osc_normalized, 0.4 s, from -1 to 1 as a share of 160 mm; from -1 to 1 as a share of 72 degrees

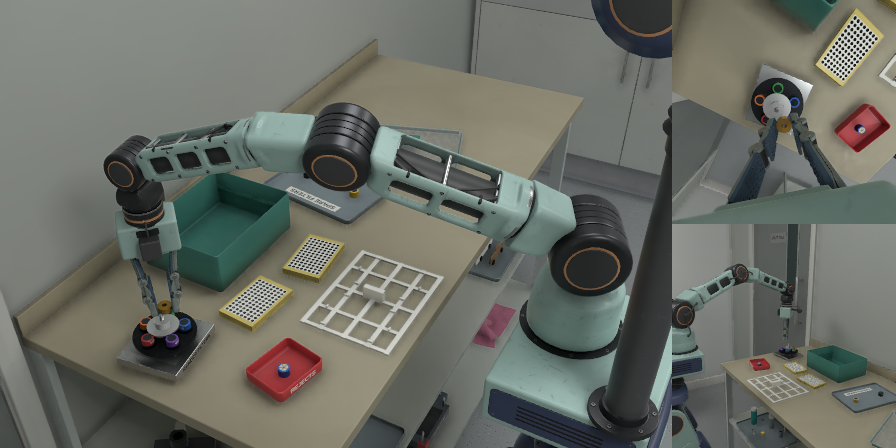R 674 185 127, -1 -1 -100, -69 -72 1, 24. Base. Camera -130 913 1035, 43 -69 -59, -86 -51 -3

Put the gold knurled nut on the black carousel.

[0.101, -0.031, -0.080, 0.002, -0.001, 0.162, 0.74, 0.000, 0.000, 0.000]
